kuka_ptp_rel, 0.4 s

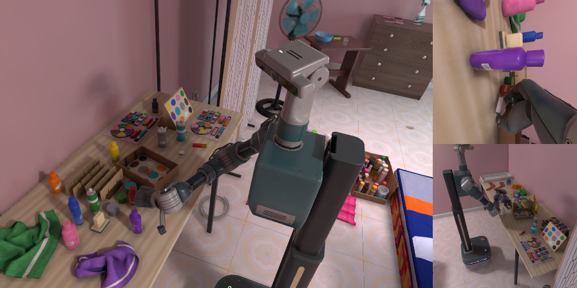R joints 36 17 -73 100 -15 -99 33, 507 -34 33, 20 -65 -73, 96 29 0, 18, tips 15 24 124, 15 69 125, 6 43 69, -10 41 61, -21 40 55. Torso joints 700. Base. Camera 56 688 988, 21 -76 -61, -94 -33 9

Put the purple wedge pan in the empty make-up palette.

PTP_REL {A1 2.06, A2 3.11, A3 8.86, A4 11.78, A5 10.52, A6 -4.28, A7 -2.33}
GRIP(2.2)
